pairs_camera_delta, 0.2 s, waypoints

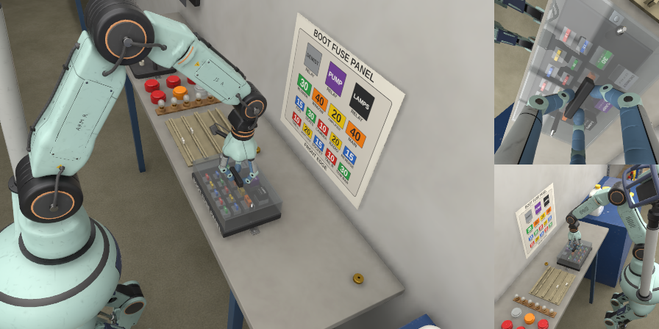R -32 31 1097, -13 73 67, 90 -20 39, 30, tips 0 -12 148, 23 17 147, -22 17 146. Base. Camera 1753, 7 -72 -69

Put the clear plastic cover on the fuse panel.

position x=+1 y=-7 z=-6 grip=+43 thumb thumb_x=+0 thumb_y=-32 thumb_z=-2 index index_x=+22 index_y=+10 index_z=-1 middle middle_x=-23 middle_y=+9 middle_z=+0
